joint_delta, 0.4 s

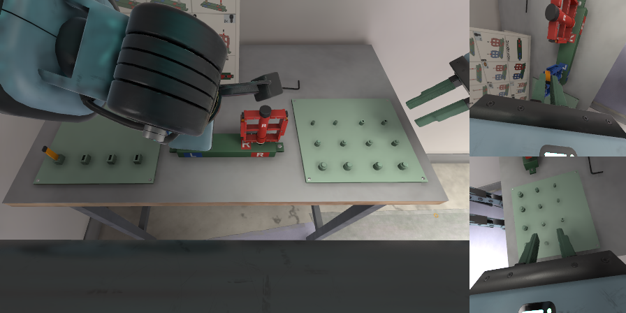R joints 118 73 -94 91 -53 76 -79, 493 -369 95, 0 62 -79, 100 1 0, 36. L joints 132 22 -93 130 -112 95 12, 437 50 156, 56 1 -83, -82 9 -56, 11. Torso joints 383. Base. Head 0 60. Camera 190 0 442, 50 0 -87, 0 -100 0

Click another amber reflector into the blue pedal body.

L493499492501489499504489 B500500500 E500500
